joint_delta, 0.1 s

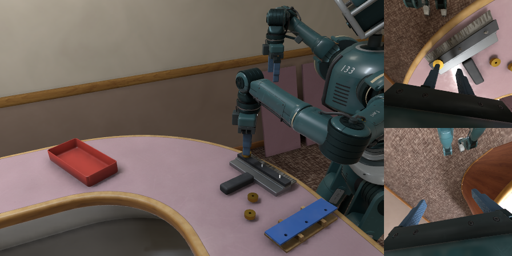R joints 127 52 -94 126 -56 97 -104, 304 -178 177, 0 0 -100, 0 100 0, 110. L joints 95 50 -82 107 -84 100 -133, 440 212 80, 1 0 -100, 19 98 0, 40. Torso joints 473. Base. Camera 541 1084 590, 6 -89 -45, -100 -5 -5

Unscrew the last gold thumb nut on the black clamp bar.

R499500499501499498501500 L497471493501497489359500 T501 B500500500
